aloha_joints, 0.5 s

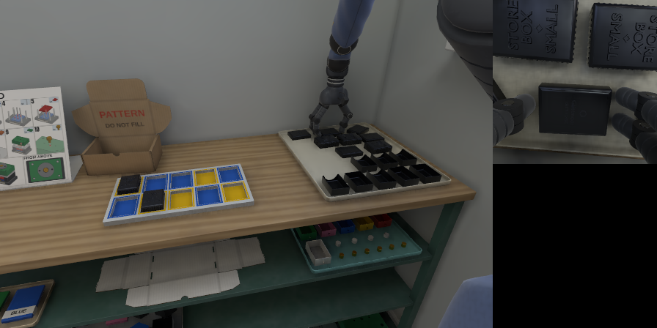R joints 38 122 -131 77 -2 37 69, -232 -1059 28, 0 0 -100, 100 -1 0, 84, tips 0 -54 176, 15 52 178, -15 52 178. Torso joints 736. Base. Camera 337 -80 498, -20 -85 -49, -97 24 -2
[0.672, 2.127, -2.291, 1.345, -0.031, 0.646, 1.204, 0.55, 0.000, -0.054, 0.176, 0.015, 0.052, 0.178, -0.015, 0.052, 0.178, 0.736, 0.000, 0.000, 0.000]

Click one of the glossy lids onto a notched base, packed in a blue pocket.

[0.674, 2.125, -2.294, 1.344, -0.031, 0.644, 1.204, 0.48, 0.000, -0.049, 0.176, 0.015, 0.047, 0.178, -0.015, 0.047, 0.178, 0.736, 0.000, 0.000, 0.000]
